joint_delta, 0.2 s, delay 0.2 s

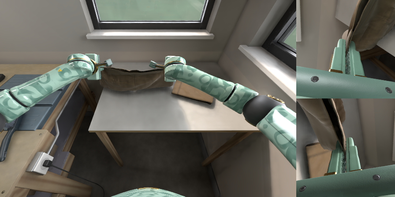R joints 66 21 -70 83 39 -81 -2, 659 -104 236, 82 -2 -58, 58 0 82, 4. L joints 63 41 -64 91 44 -67 -18, 660 249 249, 83 0 -57, -57 1 -82, 4. Torso joints 480. Base. Head 0 48. Camera 107 0 616, 67 0 -74, 0 -100 0

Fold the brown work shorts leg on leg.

R416541485617440447582502 L407555498616416485589496 B500500500 E500500
